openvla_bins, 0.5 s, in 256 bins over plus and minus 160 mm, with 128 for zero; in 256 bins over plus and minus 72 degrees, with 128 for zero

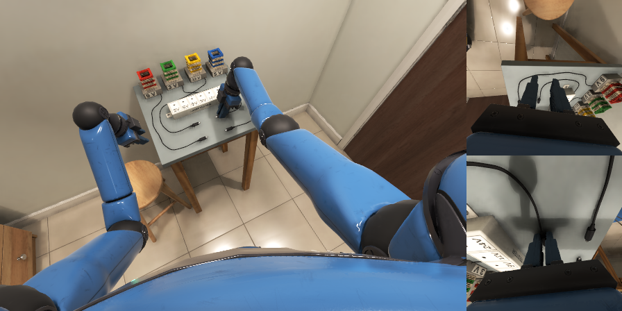R -49 -177 899, -35 54 76, 44 82 -38, 11. L -323 -66 752, 15 14 98, -44 -88 19, 26. Camera 1501, 0 -51 -86

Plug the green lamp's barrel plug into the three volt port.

120 94 81 138 128 119 0 128 128 128 128 128 128 72
